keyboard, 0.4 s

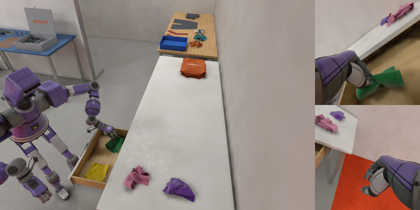R -578 1023 431, 0 100 0, 83 0 -56, 22, tips 15 28 124, 21 65 125, 4 66 125, -12 66 122. L -341 1189 955, 32 95 -6, -93 33 18, 0, tips 15 -36 125, 22 -51 126, 6 -51 126, -12 -47 122. Base. Camera 1956, 1 66 75, 100 -2 0

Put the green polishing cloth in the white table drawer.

L> a19 f30 w4 i1 j3
